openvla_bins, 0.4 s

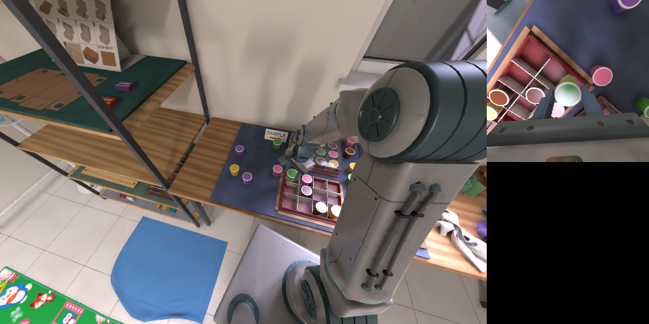R 213 48 702, 0 58 81, -53 -69 50, 45. Base. Camera 724, 0 -59 -81

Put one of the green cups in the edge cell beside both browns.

159 183 91 129 132 133 99 128 128 128
